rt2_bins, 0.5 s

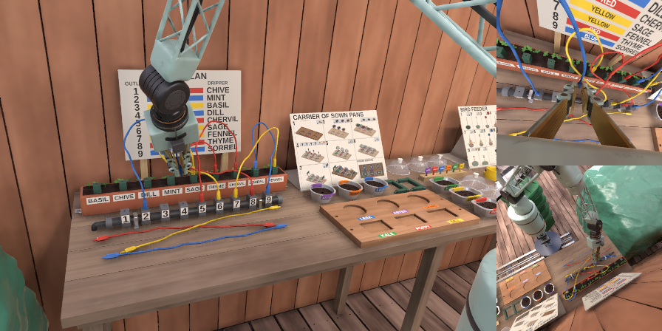R 408 -823 173, -20 -55 -81, -98 2 22, 11. Base. Camera 593 164 602, -35 -85 -38, -93 36 6

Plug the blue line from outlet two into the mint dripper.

0 138 74 113 124 92 117 255 128 128 128
